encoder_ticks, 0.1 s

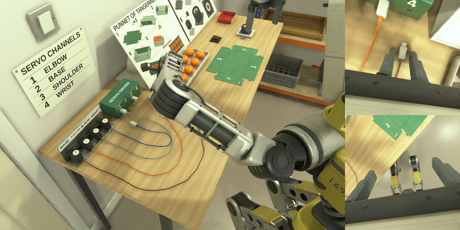R joints 147 1 -133 50 -25 105 -146, 457 -67 280, 0 0 -100, 0 -100 0, 110. L joints -53 142 42 85 95 -66 81, 568 330 23, 32 28 -91, 66 -75 0, 28. Torso joints 223. Base. Camera -168 590 711, 63 -29 -72, -45 -89 -4
3715,2063,531,2619,1760,3239,389,110,1440,3661,2531,3018,3132,1292,2969,28,223,0,0,2048

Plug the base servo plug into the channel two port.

3715,2063,531,2619,1760,3239,389,110,1434,3661,2529,3017,3127,1300,2971,28,223,0,0,2048
